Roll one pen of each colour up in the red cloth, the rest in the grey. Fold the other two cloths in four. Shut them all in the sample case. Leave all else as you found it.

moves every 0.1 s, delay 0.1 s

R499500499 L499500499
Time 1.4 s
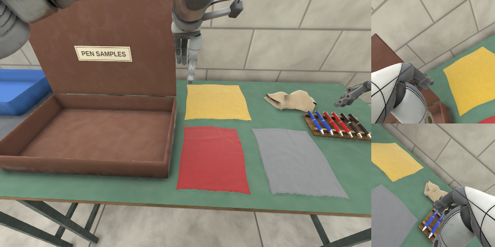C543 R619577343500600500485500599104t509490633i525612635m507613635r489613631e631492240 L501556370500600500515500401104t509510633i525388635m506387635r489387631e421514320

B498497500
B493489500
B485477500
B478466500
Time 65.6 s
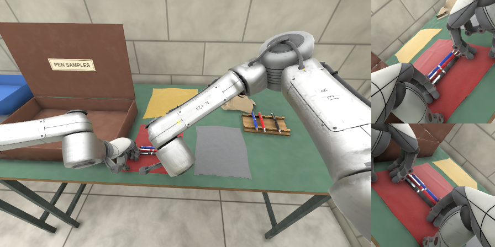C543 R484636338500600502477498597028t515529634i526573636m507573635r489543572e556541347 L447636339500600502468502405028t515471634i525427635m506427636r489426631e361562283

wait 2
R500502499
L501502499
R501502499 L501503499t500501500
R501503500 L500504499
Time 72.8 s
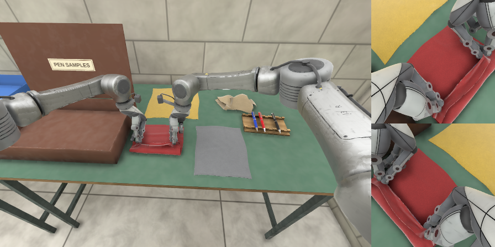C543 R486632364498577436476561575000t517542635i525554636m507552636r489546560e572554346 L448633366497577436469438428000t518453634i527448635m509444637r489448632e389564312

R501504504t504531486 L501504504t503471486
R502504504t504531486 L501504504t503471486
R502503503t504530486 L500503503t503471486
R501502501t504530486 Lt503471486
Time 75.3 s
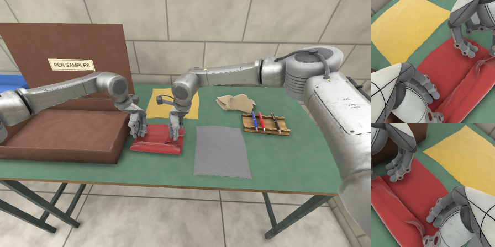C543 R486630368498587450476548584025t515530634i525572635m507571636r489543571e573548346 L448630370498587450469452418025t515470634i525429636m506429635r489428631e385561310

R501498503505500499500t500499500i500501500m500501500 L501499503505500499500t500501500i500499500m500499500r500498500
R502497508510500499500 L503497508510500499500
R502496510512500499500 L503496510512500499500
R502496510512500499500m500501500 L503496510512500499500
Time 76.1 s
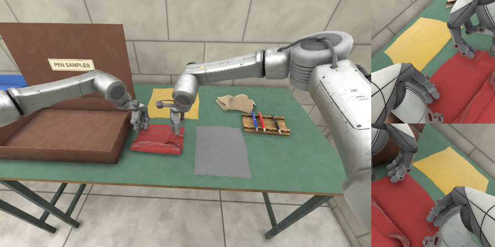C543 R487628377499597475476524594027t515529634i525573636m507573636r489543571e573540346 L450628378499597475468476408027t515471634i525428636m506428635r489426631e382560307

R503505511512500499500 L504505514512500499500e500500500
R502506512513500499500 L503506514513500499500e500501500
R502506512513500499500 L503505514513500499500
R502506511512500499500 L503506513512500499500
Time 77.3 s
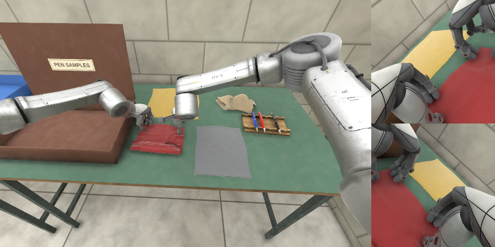C543 R489636386500600502477498597027t515529634i525573636m507573636r489543571e569542346 L452636389500600502468502405027t515471634i525428636m506428635r489426631e382564307

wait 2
Rt500499500
R500501498t500503500i500496500m500496500 L500502499t501496500i500504500m500503500r500503500
Rt501504500i500495500m500494500 L500502498t501495500i500506500m500505500r500505500
R501501497i500495500 L500502497r500505500
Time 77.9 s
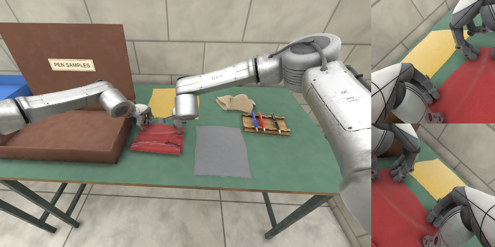C543 R489636386500600502477498597024t515531634i525571636m507571636r489543571e569542346 L452636389500600502468502405024t515470634i525430636m506429635r489428631e382564307

R501501497t501504500i500494500m500494500 L499502496t501495500i500506500m500505500r500505500
R501501497i500495500m500494500 L499502496t501495500i500506500m500505500r500505500
R501501496t500503501i500494500m500494500 L499502497t501496500i500506500m500505500r500505500
Rt501503501i500494500m500494500 L499502497t501496500i499507499m500505500r500505500
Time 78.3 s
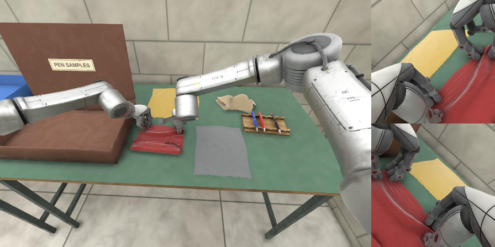C543 R489636385500600502477498597012t516535634i525564636m507563636r489543571e569542346 L451636388500600502468502405012t516464634i525437636m506436635r489435631e381564306

R501501497t501504500i500494499m500494499 L499502496t501495500i499507499m500505500r500505500
R501502497t501505500i500494500m500494500 L499502496i500506500m500505500r500505500
R501502496t501506500i500494500m500494500 L499502497t501496500i500505500m500505500r500505500
Ri500495500m500495500 L499502497t501496500i500506499m500505500r500505500
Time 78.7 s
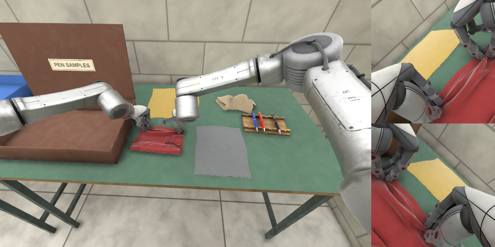C543 R489636384500600502477498597001t517540635i526557636m507557636r489543571e570542346 L451636387500600502468502405000t517459634i525444636m506442635r489441631e381564306

Rt501506499i500494498m500495499 Lt501496500m500505500r500505500
R501502499t501507499m500498499 Lt501495500m500505500r500505500
Rt502513496i498493498m499493497r500500499 Lt501495500r500504500
Rt503524490i496489495m498488493r500500497 Lt501494500
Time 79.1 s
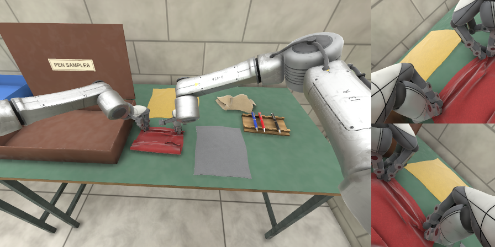C543 R489636384500600502477498597000t517541636i527554636m508555636r489543571e570541346 L451636387500600502468502405000t517457635i525447635m507447636r489447632e380563306

Rt504533484i494484493m497483490 Lt501492497i499505498m500503498
Rt504533484r500500497 Lt502480492i497511495m499507496
Rt504532485r500500497 Lt504470486i495517493m499510495
Rt504532485m497484491r500500497 Lt504468485i494517492m499510495
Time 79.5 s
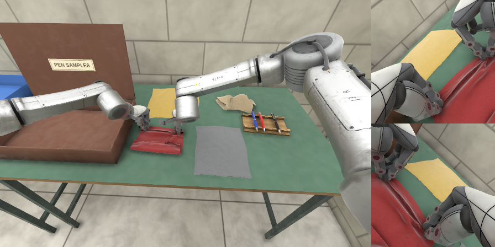C543 R489636383500600502477498597000t517542635i527553635m508554636r489543568e570541346 L451636387500600502468502405000t518454635i526447635m506448635r489449632e380563306

Rt504532485r500501497 Lt504470486
R501500499t504532485r500501497 L499501499t503471486i495520491
R501496498t504532485r500501497 L499497497t503471486
R500493496t504532485r500501497 L499493496t503472486
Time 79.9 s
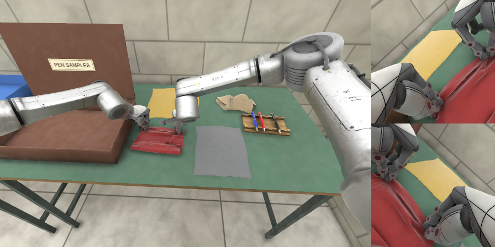C543 R489636383500600502477498597000t517542635i527553635m507554636r489544564e570541346 L451636386500600502468502405000t518451634i527446636m507450635r489449632e380563305

R500490495t504532485 L499491494t503473486
R500490494501500500500t504532485r500501498 L499490493501500500500t503473486
R500491493502500500500t504532485r500501499 L499491492t503473487
R499492492t504532485r500502499 L499492492502499500500t503473487
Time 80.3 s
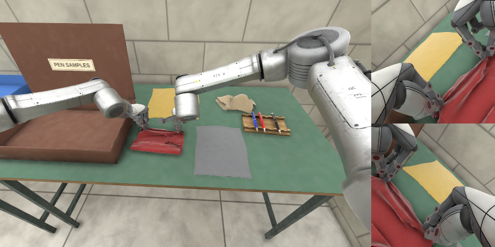C543 R489632381500600503477497597000t517542635i527553635m507554636r489545561e571539346 L450632384500600503468503405000t518450634i528446636m506452634r489449632e378561304

R499492491502500499500t504532485 L499492491t503473487
R499493492t504532485 L499493492502500500500t503473487
R500496495501500500500t504532485 L499496495t503473486
Rt504532485 L500500498t503473486
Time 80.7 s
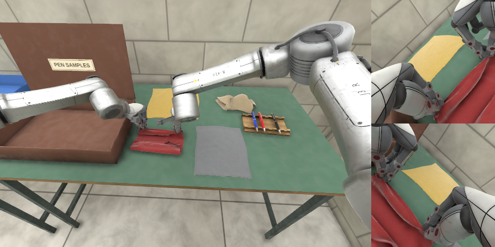C543 R489629379501600505477495597000t517542635i527553635m507554636r489547560e570536346 L450629381500600506468505405000t518450634i528446636m506453634r489449632e376559302

Rt504532485 Lt503473486
Rt504532485 Lt503473486
Rt504532485 Lt503473486
R500499497t504532485 L500499497t503473487
R499496493t504532485e498493499 L499495493t503473487
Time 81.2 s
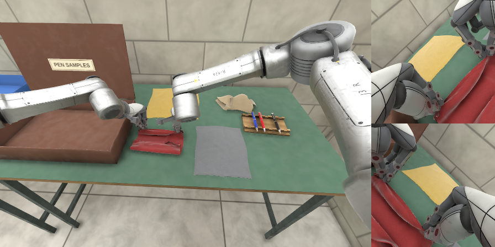C543 R489628379500600505477495597000t517542635i527553635m507554636r489547560e571536345 L450629381500600505468505405000t518450634i528446636m506452634r489449632e376559302

R499492490501500500500t504532485 L498492490501500500500t503473486
R498490487502500500500t504532485 L498490488502500500500t503473486
R499491487502500500500t504532485 L499490487502500500500t503473486
R499492487502500499500t504532485 L498492487t503473486
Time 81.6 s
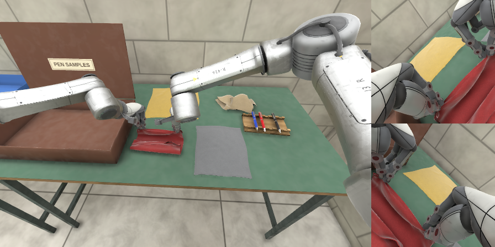C543 R489625375500600507477494597000t517542635i527553635m507554636r489547560e570532345 L450625378501600507468507405000t518450634i528446636m506453634r489449632e373557300

R499493487t504532485 L498493487501500500500t503474487
R498494485502500500500t504532485 L498495485502500500500t503474487
R499496484502500500500t504532485 L499496484502500500500t503473487
R499498484502500500500t504532485 L500498484502500500500t503473487
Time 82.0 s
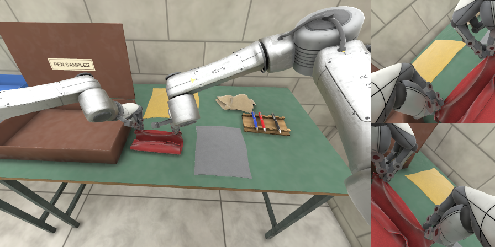C543 R488622370500600509477491597000t517542635i527553635m507554636r489547560e569530344 L449622372501600509468509406000t519450634i528446636m506453634r489449632e370555296

R499499484502500500500t504532485 L499499485502500500500t503473486
R500500484502500499500t504532485 L499500484502500500500t503473486
R500501484502500499500t504532485 L499500484502500500500t503473486
R499503484502500500500t504532485 L499502484502500500500t503474486
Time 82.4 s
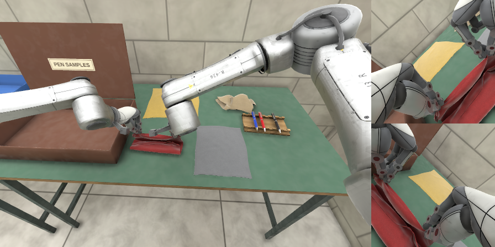C543 R488621364501599513477488597000t517542635i527553635m507554636r489547560e567529345 L449621366501599513468512406000t519450634i528446636m506453634r489449632e367554292

R499504484503500500500t504532485 L500505484502500500500t503474486
R500506484t504532485 L500506484503500500500t503474487
R500507485502500499500t504532485 L499506485503500500500t503473487
R500507486503500499500t504532485 L499507485502500500500t503473487
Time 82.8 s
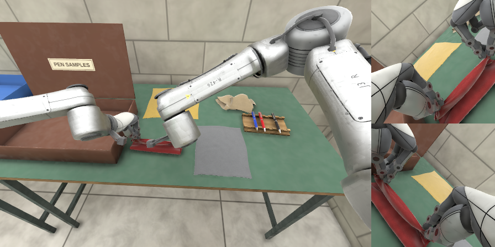C543 R487622357501599516477485596000t517542635i527553635m507553636r489547560e564530345 L449623360501599516468516406000t519450634i528446636m506453634r489449632e364556289

R499508485503500500500t504532485 L499507486502500500500t503473487
R499508485503500500500t504532485 L499508485502500500500t503473487
R500506486t504532485 L500507487502500500500t503473487
R500504492t504532485 L500504492t503473487
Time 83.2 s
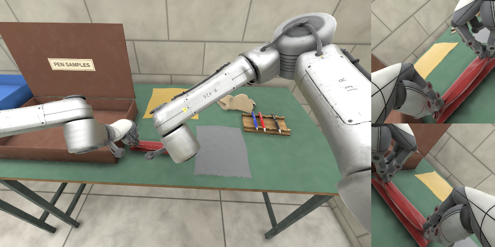C543 R487625352501598520477481595000t517542635i527553635m507553636r489547560e559533346 L448625354501598520468519407000t519450634i528446636m506453634r489449632e362558286

Rt504532485 Lt503473486
R501501499t504532485 Lt503474486
Rt504532485 Lt503474486
Rt504532485 Lt503474487
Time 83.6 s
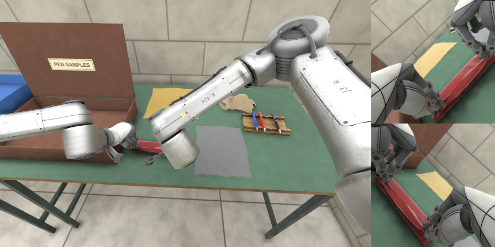C543 R487626350501598520477480595000t517542635i527553635m507553636r489547560e558534346 L448626352501598520469520407000t519450634i528446636m506453634r489449632e362559285

Rt504532485 Lt503474487
Rt504532485 Lt503474487
Rt504532485 Lt503473487
Rt504532485 Lt503473487
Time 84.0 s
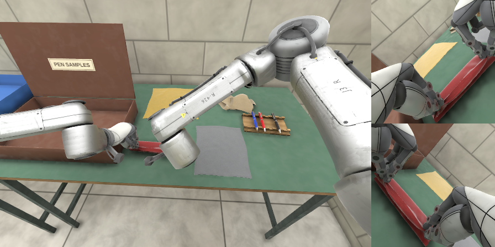C543 R487626350501598520477481595000t517542635i527553635m507553636r489547560e558534346 L448626352501598520469520407000t519450634i528446636m506453634r489449632e362559285

R501502498501500500500t504532485 L500502498501500500500t503473487
R502504496502500500500t504532485 L499504496502500500500t503473487
R502506495502500500500t504532485 L498506495502500500500t503474487
R501506496503500500500t504532485 L499506495502500500500t503474486
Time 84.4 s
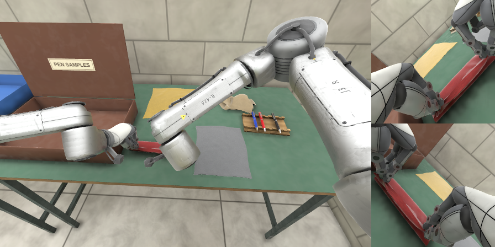C543 R487627349501598521477479595000t517542635i527553635m507553636r489547560e557535346 L448627352501598522468521407000t519450634i528446636m506453634r489449632e361560284

R501505497t504532485 L500505497502500500500t503474486
R501503498t504532485 Lt503474487
Rt504532485 L500501499t503474487
Rt504532485 Lt503474487
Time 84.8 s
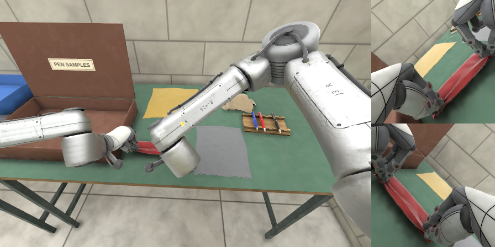C543 R487629348501597524477477595000t517542635i527553635m507553636r489547560e556537346 L448629351502597524468523408000t519450634i528446636m506453634r489449632e361562283

Rt504532485 Lt503474487
Rt504532485 Lt503474487
Rt503529487i495487494m498487492r500499501 Lt502476488i493516493m499503497r500499500
Rt501515493i498498498m499498496r500498504 Lt500492495i496506497m500493500r500492500
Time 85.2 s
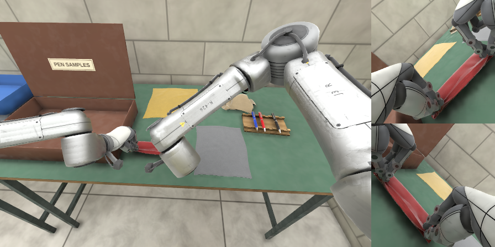C543 R487629348501597524477477595000t517542635i527553635m507553636r489547560e556537346 L448629351502597524468523408000t519450634i528446636m506453634r489449632e361562283

Rt499496498i500511500m499512499r500497508 Lt498511500i498491500m500483502r500485500
Rt498488500i500512500m499515500r500498510 Lt498513500i500487500m501479503r500483500
R501500499t497485501i499516500m500517501 Lt497519502
Rt498490501i499511500m500509501 Li499491499m500490500r500493500
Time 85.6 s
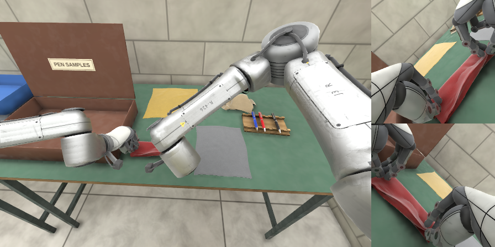C543 R487629348501597524477477595006t517540633i526561635m507563635r489544568e556537346 L447629351501597524468523408002t517457633i525438636m506438635r489435631e361562283

Ri499505500m500503500r500500501 Li499496499m500496500
Rm500499500
hold
hold
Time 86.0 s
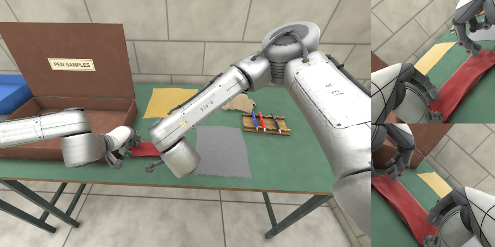C543 R488629348501597524477477595025t515529634i525571635m507571635r489544572e556537346 L447629351501597524468523408025t515470635i525429635m507429635r489428631e361562283

hold
L501501498
R500501498
R500501496 L500500497
R500500495 L500500495
R500500494 L500500494
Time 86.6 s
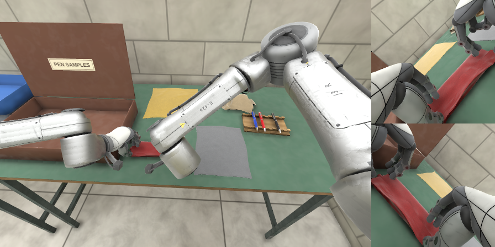C543 R487629347501597524477477595025t515529634i525571635m507571635r489544572e555537346 L447629350501597524468523408025t515470635i525429635m507429635r489428631e361562282

R500500493 L500500493
R501500493 L500500493
R501499493 L500499492
R500499492 L500499492
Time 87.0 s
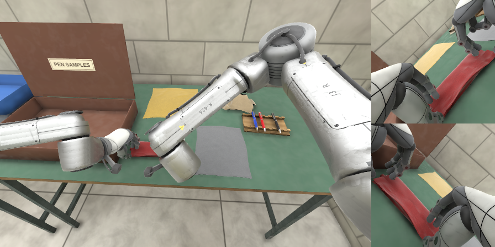C543 R488628345501597524477477595025t515529634i525571635m507571635r489544572e554537346 L447629348501597524468523408025t515470635i525429635m507429635r489428631e360562281

R500499493 L500499494
hold
L501500498
hold
hold
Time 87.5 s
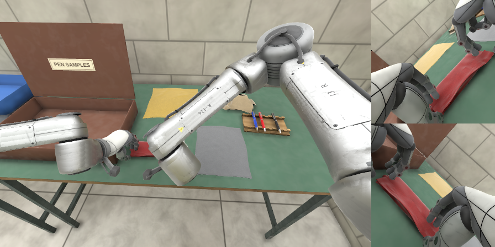C543 R487628343501597524477477595025t515529634i525571635m507571635r489544572e553537346 L447628346501597524468523408025t515470635i525429635m507429635r489428631e359562280

R499505503496500500500 L503505501496500501500
R497509506493500500500 L505508502492500501500
R498510506491500501500 L504509503491500501500
R500509503491499501500 L502509502491500500500
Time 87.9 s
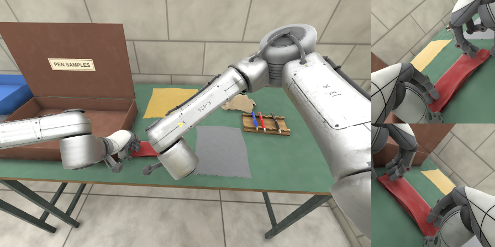C543 R486630344501598517477483596025t515529634i525571635m507571635r489544572e555538347 L448630346501599517468516407025t515470635i525429635m507429635r489428631e361561283

R501508501492500501500 L501508501493500500500
R501507500494500501500 L500507500495500501500
R500506500496500501500 L500506500496500501500
R500505500 L501505500497500500500
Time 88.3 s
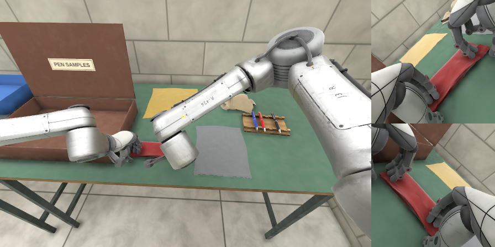C543 R486634345501600507477493597025t515529634i525571635m507571635r489544572e559539347 L448634346500600507468507405025t515470635i525429635m507429635r489428631e363561286

R501504499499500500500 L501504500
R501504499 L501503499
L500502499
hold
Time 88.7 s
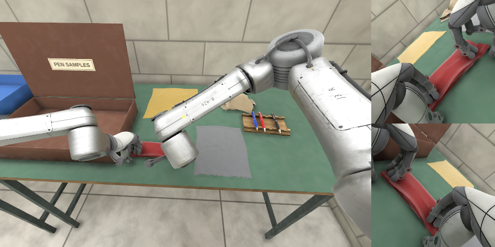C543 R486635345501600505477495597025t515529634i525571635m507571635r489544572e560540347 L449635346500600505468505405025t515470635i525429635m507429635r489428631e363561286

hold
hold
R500501499498500500500 L501501499498500500500
R500502498496500501500 L501502498496500500500
R501502497496500501500 L501502497496500501500
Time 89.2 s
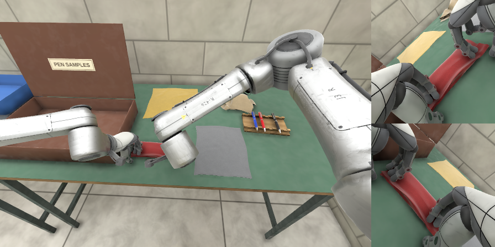C543 R486635345501600504477496597025t515529634i525571635m507571635r489544572e560540347 L448635346501600504468504405025t515470635i525429635m507429635r489428631e363561287

R501501495497500500500 L500501495
R500501493 L500501493499500500500
R500501492 L499501492
R500501492 L500501492
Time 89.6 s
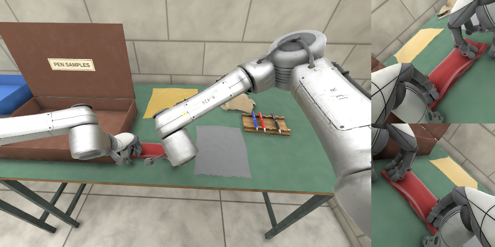C543 R486636343500600500477500597025t515529634i525571635m507571635r489544572e561541347 L448636345500600500468500405025t515470635i525429635m507429635r489428631e363561287

R500500493 L501501492
R500500493 L501501493
R500501494 L500501494i501501500
hold
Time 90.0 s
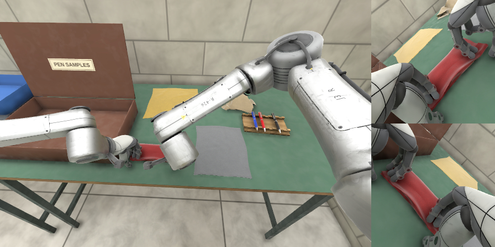C543 R486635340500600500477500597025t515529634i525571635m507571635r489544572e560541347 L448636342500600500468500405025t515470635i525429635m507429635r489428631e362561286

hold
hold
hold
Lm500499500
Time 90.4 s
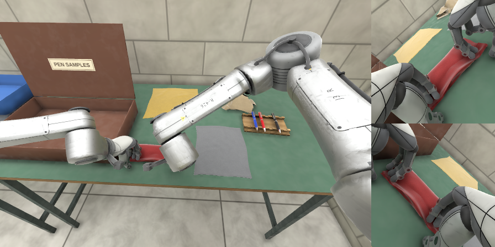C543 R486636340501600500477500597025t515529634i525571635m507571635r489544572e559541347 L448636341500600500468500405025t515470635i525429635m507429635r489428631e362561285

R501500497 L500501497
R501500494 L499501495i499499501
R501501493 L499501493
R501501492 L499501492
R501501492 L498501492m500501500
